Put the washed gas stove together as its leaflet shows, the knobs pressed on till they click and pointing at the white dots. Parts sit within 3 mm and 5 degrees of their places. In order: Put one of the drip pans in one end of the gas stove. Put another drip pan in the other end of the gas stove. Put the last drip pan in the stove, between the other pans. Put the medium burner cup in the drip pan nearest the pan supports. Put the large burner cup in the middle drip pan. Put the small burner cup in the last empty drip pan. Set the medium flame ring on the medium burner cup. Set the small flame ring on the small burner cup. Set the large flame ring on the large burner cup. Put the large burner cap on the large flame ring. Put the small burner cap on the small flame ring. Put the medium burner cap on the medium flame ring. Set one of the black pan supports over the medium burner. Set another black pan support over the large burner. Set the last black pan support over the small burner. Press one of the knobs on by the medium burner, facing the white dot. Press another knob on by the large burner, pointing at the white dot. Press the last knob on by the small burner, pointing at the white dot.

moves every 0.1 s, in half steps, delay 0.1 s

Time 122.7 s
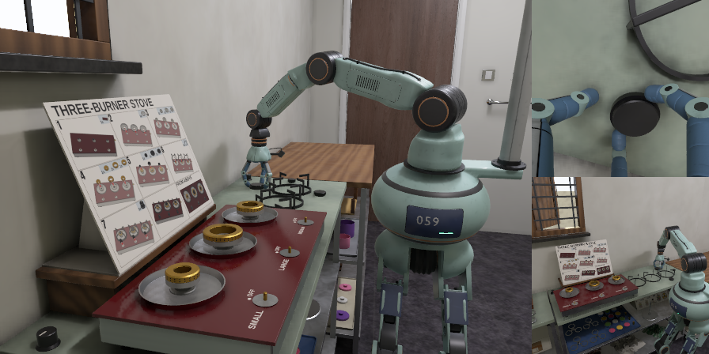C513 R493598647500600499467499406060t500465645i535518646m465518646e548489598

hold
Ri497501501m503502500
Rt500499500
hold
Ri496500500m504501499
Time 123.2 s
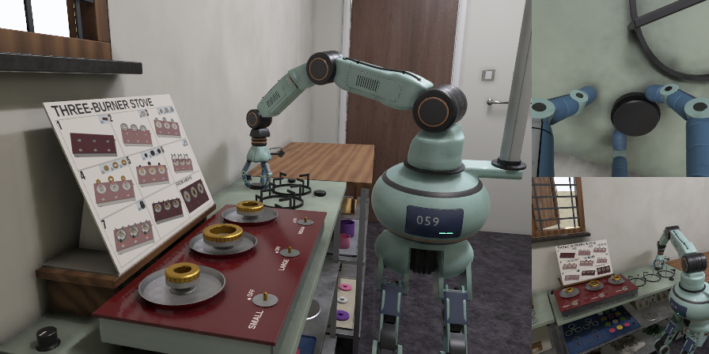C513 R493598647500600499467499406063t500462647i535519647m464519647e548489598

Rm505501499
Ri497500500m503501500
Rt500504499i494498499m506497499
Rt500507499i490495498m510494498
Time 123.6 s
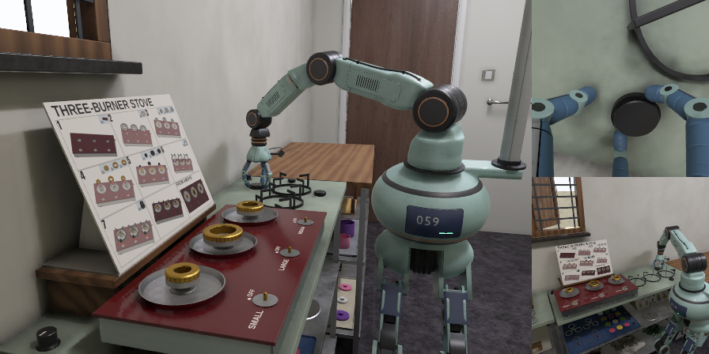C513 R493598647500600499467499406064t500462647i535519647m464520647e548489598

Rt500507499
Rt500504499
Ri490496498
hold
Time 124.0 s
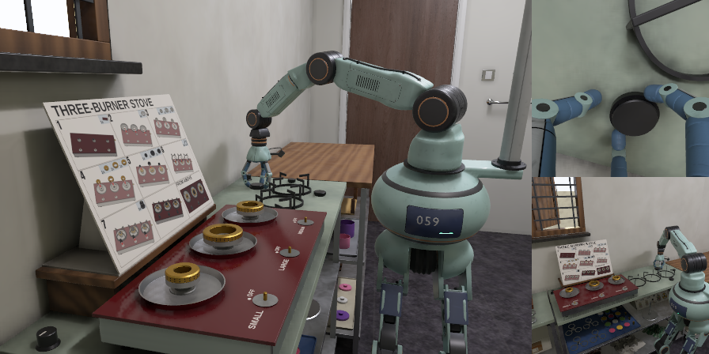C513 R493598647500600499467499406057t500469645i535518646m465517647e548489598

hold
R499498502
R500492500504500500500
R499482497515500495500
R498476495526500489500
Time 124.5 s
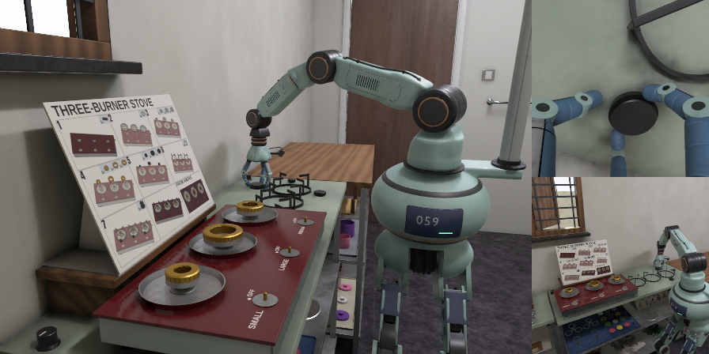C513 R493596647501600504467504406056t500469645i534516646m465516647e548487596

R498480495533500487500
R496484494532500489500
R496488494532500489500
R498488495533500487500
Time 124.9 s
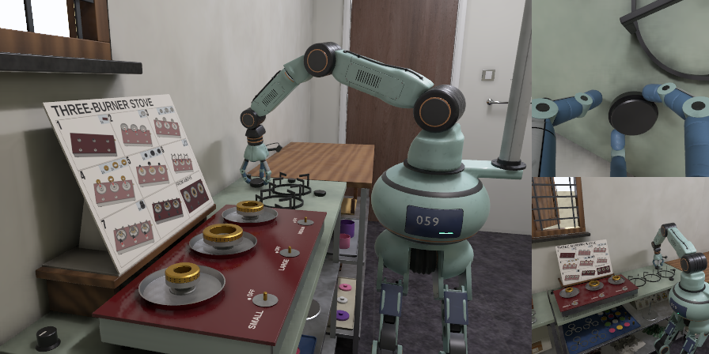C513 R493593647509596527469529410056t500469645i534516646m465516647e544483587

R498490493533500487500
R497490492535500488500
R497492492533500487500
R497492492533500487500
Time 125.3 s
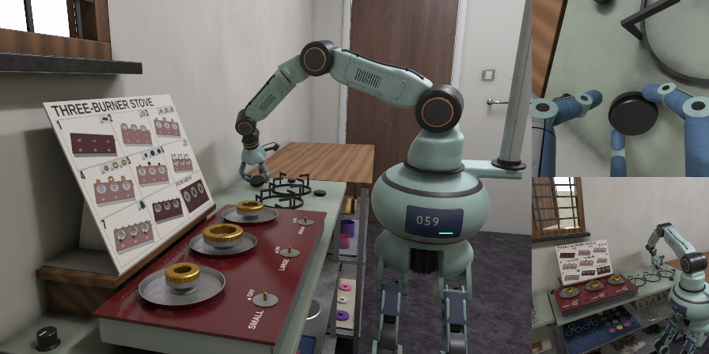C513 R492590646516586548472550418056t500469645i534516646m465516647e541483581

R497494492532500489500
R499494491532500489500
R499494491533500487500
R497496492535500488500
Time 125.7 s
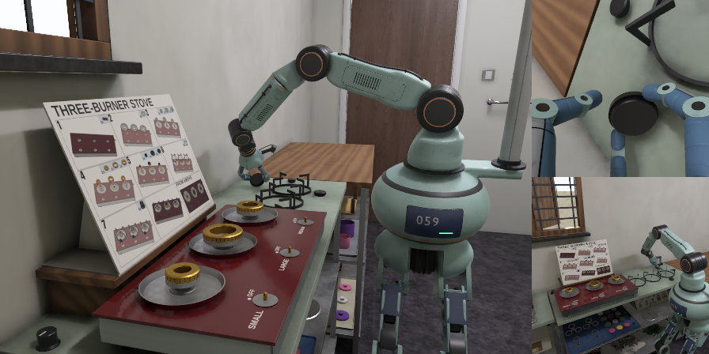C513 R492588645524569569478573435056t500469645i534516646m465516647e536488573

R497498492534500490500
R498498493532500489500
R498498493533500487500
R498500493533500487500
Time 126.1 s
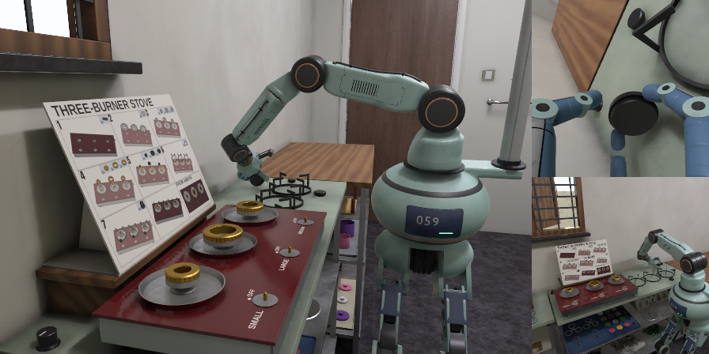C513 R492587644529547583485588455056t500469645i534516646m465516647e532497568

R497502492532500489500
R498502495534500490500
R498504495535500488500
R498504495530500488500
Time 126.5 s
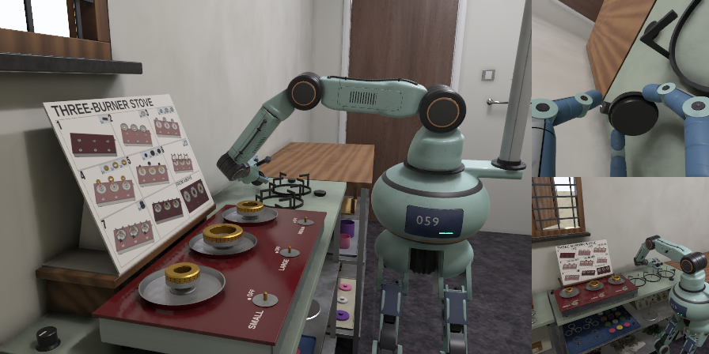C513 R491587643532523592493597479056t500469645i534516646m465516647e529511565

R500502496517500494500
R501500498507500498500
hold
hold
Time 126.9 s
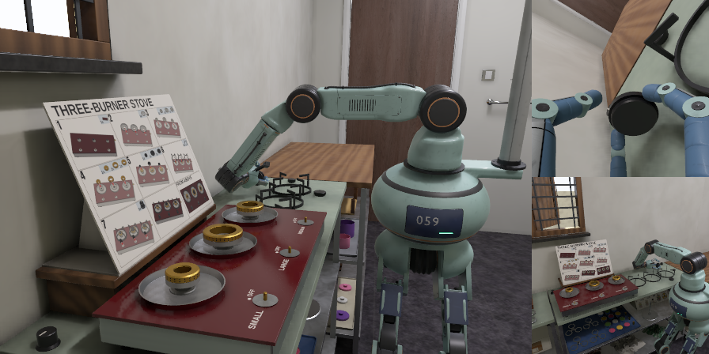C513 R491587642532514594495599487056t500469645i534516646m465516647e529516564

hold
R500504500
R500508500
R500508500
R500506500
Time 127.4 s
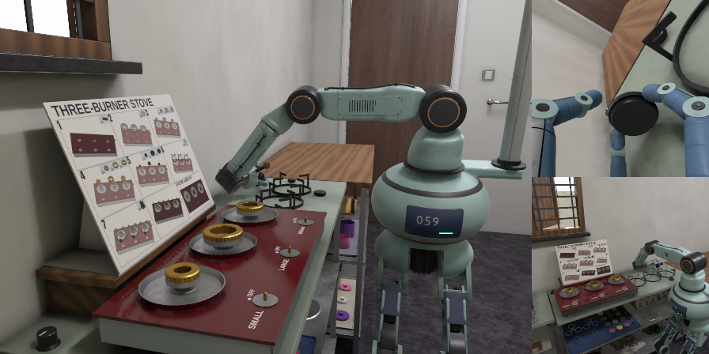C513 R491588642532514594495599487056t500469645i534516646m465516647e529517564

R500506500
R500506500
hold
R500504500
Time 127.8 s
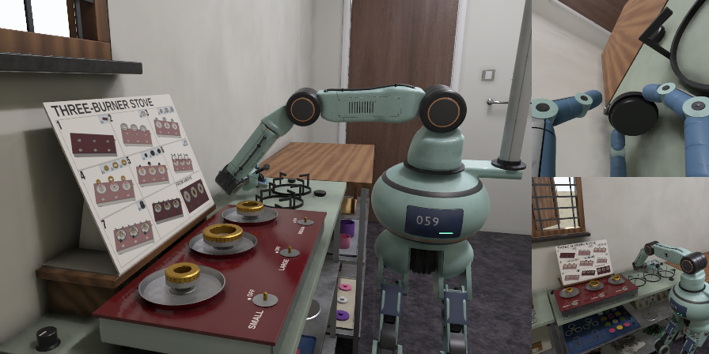C513 R491589642532514594495599487056t500469645i534516646m465516647e529518564

R500504500
R500506500
R500506500m510499498
R500500500
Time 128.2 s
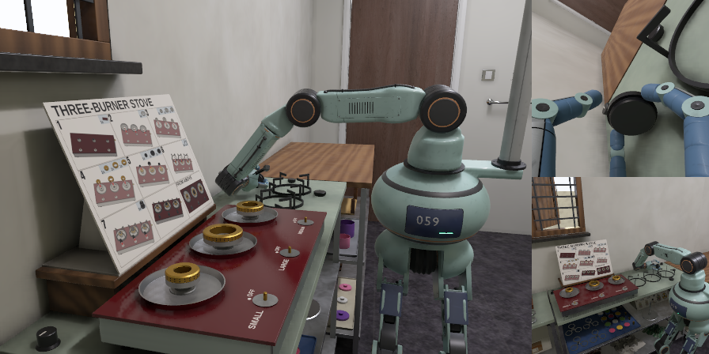C513 R491590642532514594495599487055t500469645i534514646m465515646e529519564

Rt500496502i497503501m505502500
hold
Ri496503500m506502500
Rt500499500i494503500m508502500
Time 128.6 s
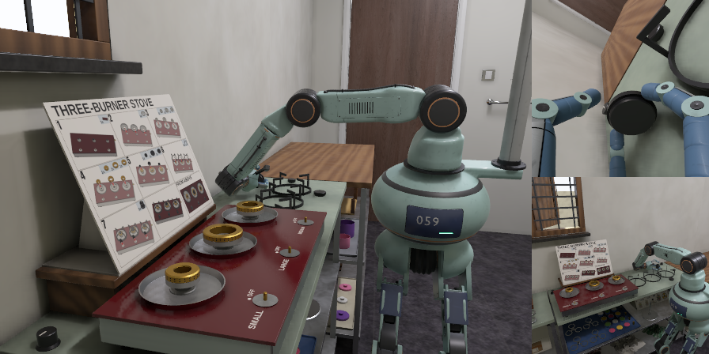C513 R491590642532514594495599487058t500465647i535515647m464516647e529519564

Ri493504500m509503500
Rt500504500i495504500m505504500
Rt500504499i492499498m508500498
Rt500507498i488496497m512497497
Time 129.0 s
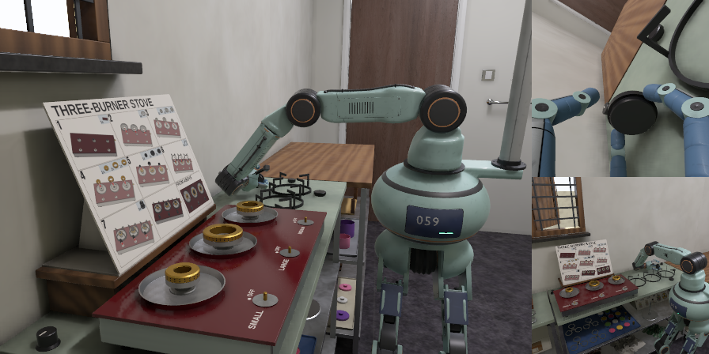C513 R491590642532514594495599487058t500467647i534518648m464517647e529519564

R500502496
R497502490i489496497
R496500488
R496500488
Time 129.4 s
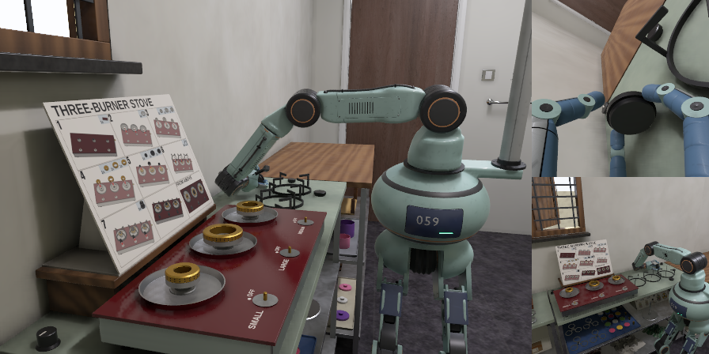C513 R491590641532514594495599487053t500472645i534516647m465516647e529519563

R495500490
R495500490
R496500488
R496502488
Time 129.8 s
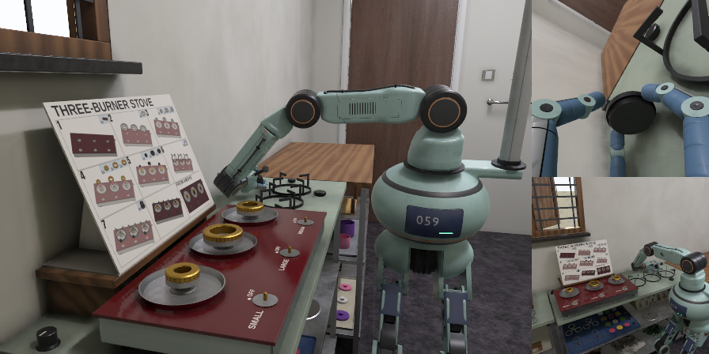C513 R490590639532514594495599487053t500472645i534515646m465516647e528519562

R495502490
R497504492
R498504493
R498504493
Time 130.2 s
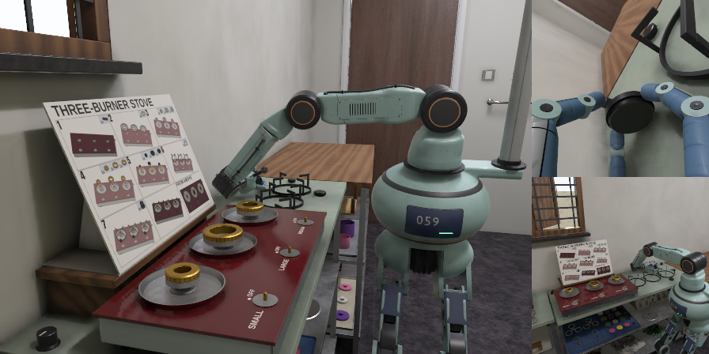C513 R489591637532514594495599487052t500472645i534514646m465515647e528520561

R497504492
R497504492
R498504495498500499500
R500504496496500500500
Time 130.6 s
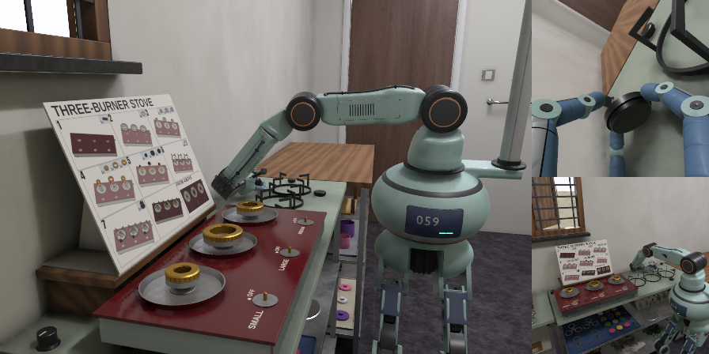C513 R489591635532514594495599487052t500472645i534514646m465515647e528521560

R500504496495500502500
R499504497492500503500
R498504499488500504500
R498504499483500506500
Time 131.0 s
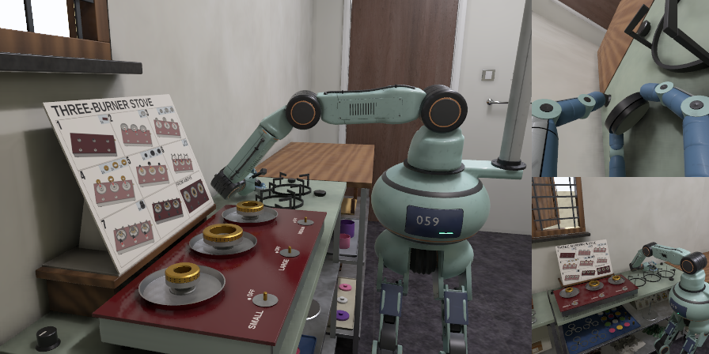C513 R488592634532519593494598482052t500472645i534513646m465514647e528518559

R498504499477500508500
R500502500472500511500
R500500500470500512500
R502502501470500510500
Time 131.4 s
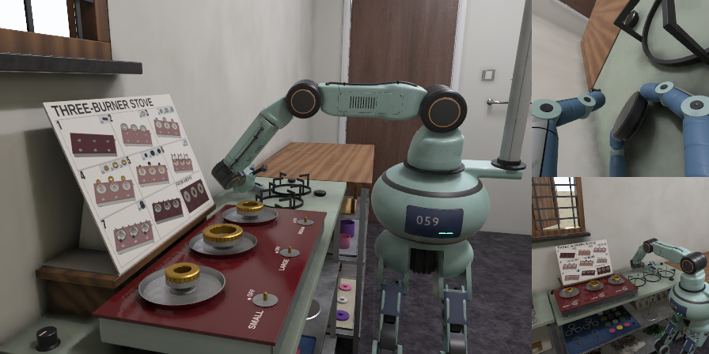C513 R488594634530537588488593465052t500472645i534514646m465515647e529507561

R499502502481500505500
hold
hold
hold
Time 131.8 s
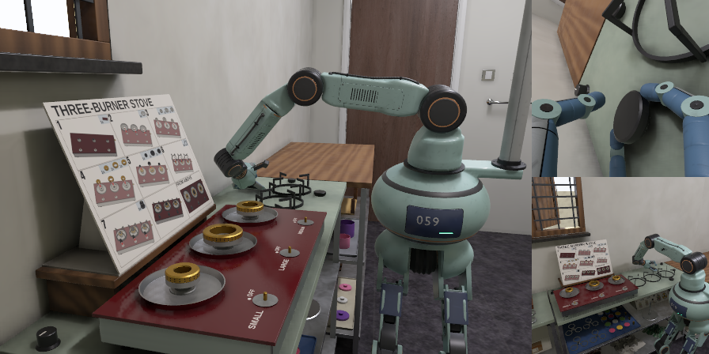C513 R488594634528548583485588455052t500472645i534514646m465515647e529503562

hold
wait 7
Ri490498498m511498498
Rt500495501i495501499m506500499
Rt500485502i503506500m497505500
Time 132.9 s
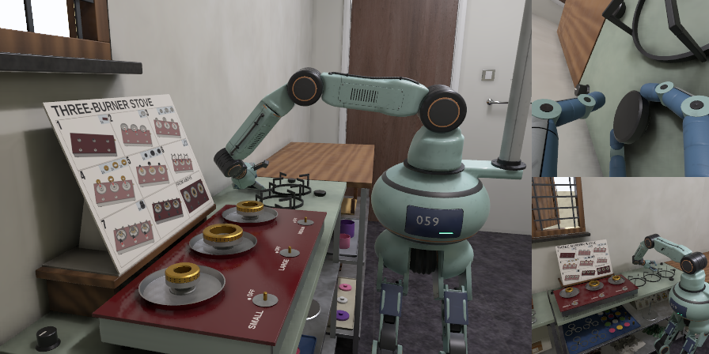C513 R488594634529548583485588455052t500472645i534514646m465515647e529503562

Rt500479502i509509501m492509500
Rt500483501i509509500m491509500
Ri507508500m493507500
hold
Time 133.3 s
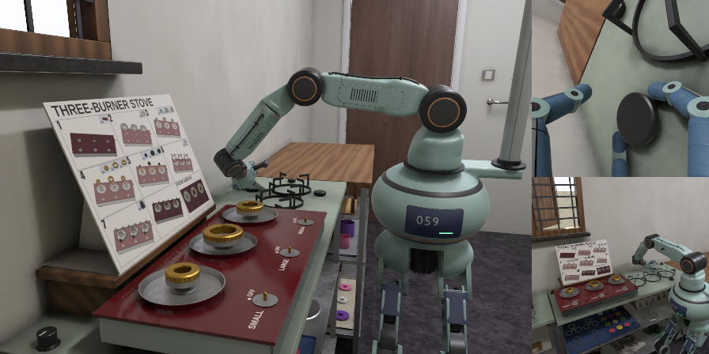C513 R488594634528548583485588455078t500452647i541521647m459522647e529503562

Rm497504500
R502502501497502501500i503505500m497505500
R502498501490502503500i503506500
R500494500484500507500m497505500
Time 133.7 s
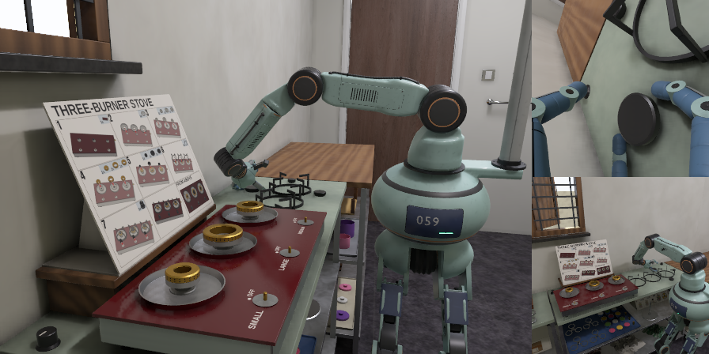C513 R488594634529548583484587454081t500450647i542522646m458523647e530503562

R500490500480500507500i503506500
R500490500476500508500m499502500
R499490502473500509500i501501500m501499500
R501490503472500511500i499497500m501498500
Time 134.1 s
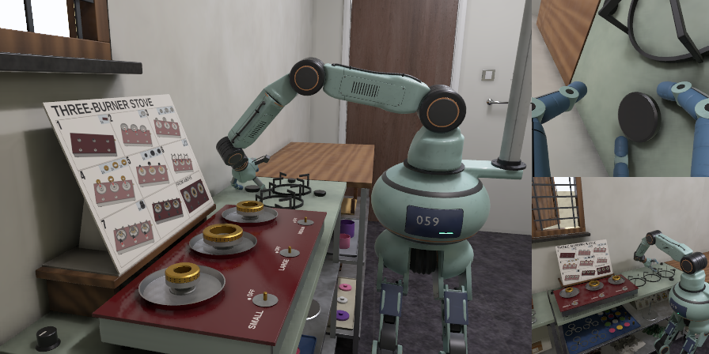C513 R488592633526561575480579442088t500450647i545528646m455528647e532495564

R501488503470500510500
R503490503470500512500i498497500
R500490504470500512500m501499500
R500490504468500511500
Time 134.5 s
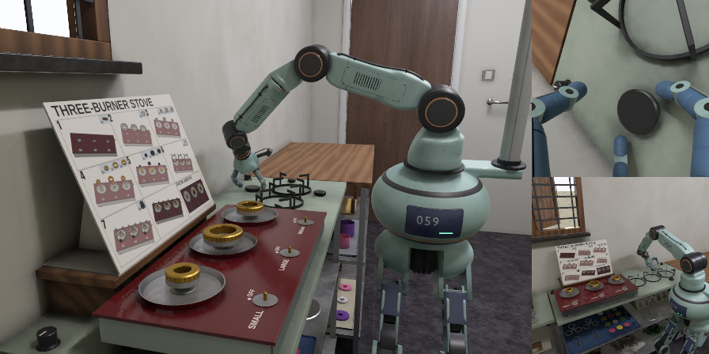C513 R488591634520579558474561425085t500450647i544525646m456526647e537484570

R501490503468500511500
R501492503468500511500t500505500i496497500m504497500
R501494503468500511500
R500494504470500512500t500505500i496498500m504497500
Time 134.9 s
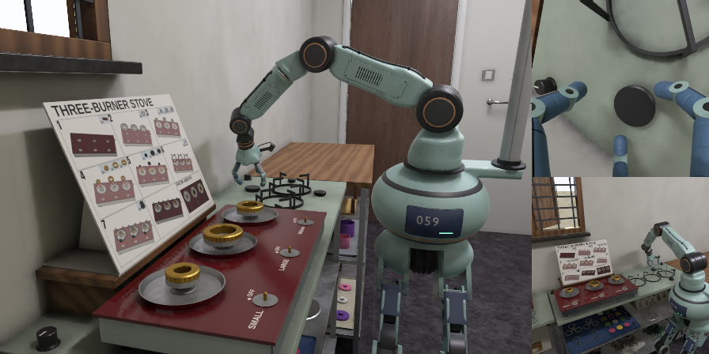C513 R488589633514591540470542414083t500451647i543525646m457525647e540480575

R501498503470500512500t500501500i498500500m502499500
R501502503470500510500t500505499i494497499m506497499
R499504502473500509500t500502500i498499500m502499500
R499502502475500509500t500504500i496497500m504498500
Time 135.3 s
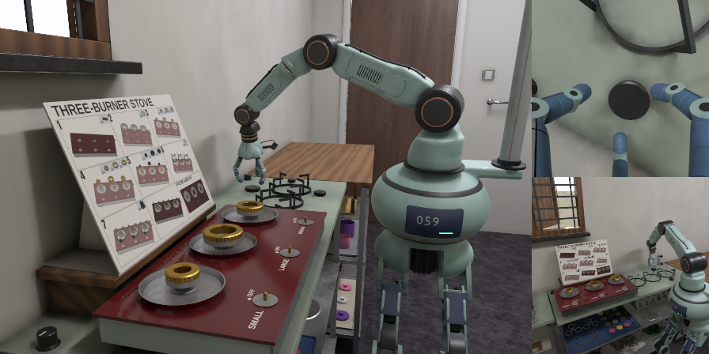C513 R488589633506599516468517407070t500457646i537522646m463521646e544479584

R500502500477500508500t500499501i501500501m500500501
R500502500480500507500t500499500
Rm499501500
hold
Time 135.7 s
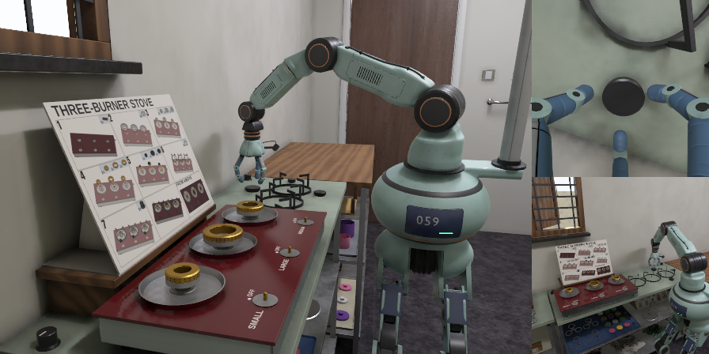C513 R488589633500600501467501406069t500457647i537521647m463521647e546480588

R501500498
hold
R500502500
R501510498
